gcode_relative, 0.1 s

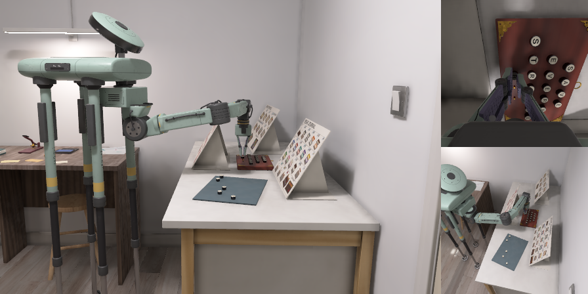R 608 430 57, 0 0 -100, 97 24 0, 7. Base. Camera 1022 -1515 462, -26 95 -19, 96 27 1

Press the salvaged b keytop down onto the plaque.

G91 G1 X0.1 Y0.0 Z-0.4 A0.0 B0.0 C0.0 S6.9
